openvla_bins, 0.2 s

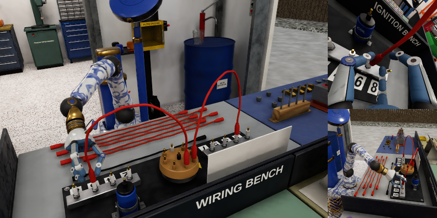R -228 191 726, 37 78 -51, -89 14 -43, 38, tips 0 -28 147, 23 13 147, -23 13 146. Base. Camera 592, -4 -89 -45

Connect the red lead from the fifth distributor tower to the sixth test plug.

128 128 128 128 128 128 56 128 128 128 124 126 128 130 126 129 128 128 128
